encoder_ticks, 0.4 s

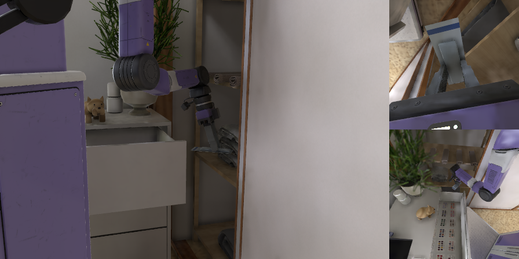R joints -17 -19 22 109 -10 -88 -103, 581 -139 160, 5 -30 -95, 99 17 0, 31. Torso joints 486. Camera -631 -639 494, 88 43 -20, 44 -90 2
1851,1835,2293,3288,1930,1050,880,31,486

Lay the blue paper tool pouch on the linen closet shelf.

1855,1835,2291,3299,1930,1040,875,29,441
